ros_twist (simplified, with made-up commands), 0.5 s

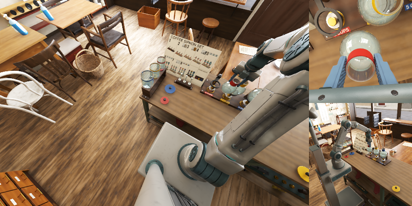R 582 -35 1007, 2 -1 -100, -26 -97 0, 44. Base. Camera -23 183 1521, 39 23 -89, 52 -86 0

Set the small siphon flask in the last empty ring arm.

twist: {linear: {x: 0.061, y: 0.049, z: -0.022}, angular: {x: 0.00, y: 0.00, z: 0.00}}
gripper: {position: 0.033}
cmd_vel: {linear: {x: 0.000, y: 0.000}, angular: {z: 0.000}}
